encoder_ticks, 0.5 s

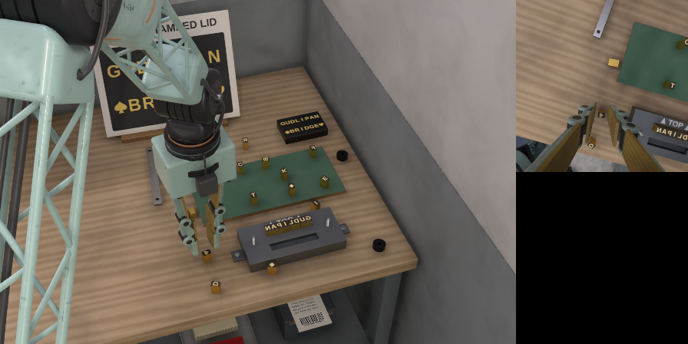R joints -21 31 115 0 34 -41, 661 244 52, 0 0 -100, 88 -47 0, 27. Torso joints 17. Base. Camera 30 -366 1077, 57 43 -70, 59 -81 -1
1808,2406,3353,2050,2434,1583,27,17,0,0,2048

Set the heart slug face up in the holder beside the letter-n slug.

1808,2418,3359,2050,2416,1583,0,17,0,0,2048
